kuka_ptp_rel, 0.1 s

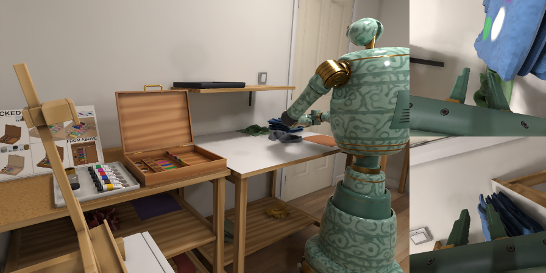R joints 82 35 -123 86 -18 -64 63, 653 -192 98, 97 18 -15, -14 -3 -99, 28. L joints 47 12 -75 80 -20 -78 25, 619 39 95, 99 4 -14, -14 -1 -99, 28. Torso joints 333. Base. Camera -821 1215 397, 90 -36 -23, -37 -93 0

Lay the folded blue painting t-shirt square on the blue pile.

R: PTP_REL {A1 3.49, A2 0.83, A3 -0.82, A4 2.18, A5 4.77, A6 3.74, A7 -4.76}
L: PTP_REL {A1 -1.03, A2 0.76, A3 1.20, A4 3.92, A5 2.79, A6 -2.24, A7 -2.52}
